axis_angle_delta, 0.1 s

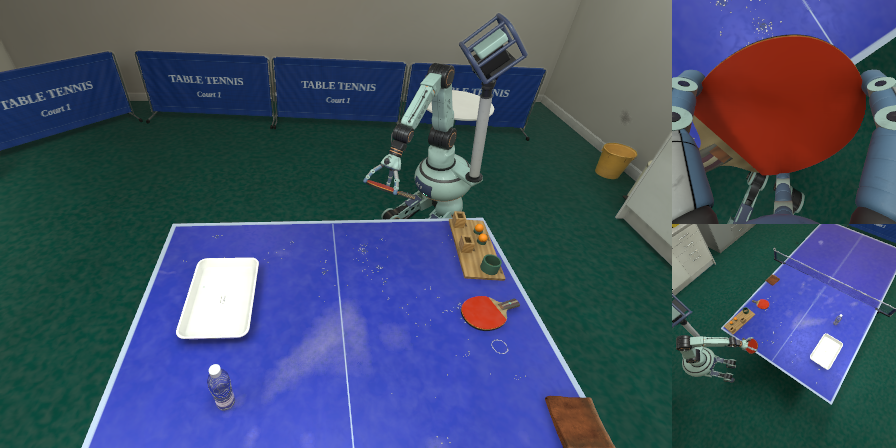R 488 198 200, 48 22 -85, 8 -98 -20, 142, tips 0 -86 144, 74 41 144, -74 41 145. Base. Camera 1393 1324 1178, -39 -66 -65, -87 49 3

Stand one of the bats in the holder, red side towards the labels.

position: -0.1 0.1 0.1; rotation: -0.83 -0.42 -0.38 0.1; gripper: 13.9; thumb: -0.1 2.9 0.7; index: -2.2 -1.6 0.7; middle: 2.7 -2.3 0.7
base: -5.6 3.4 -6.1
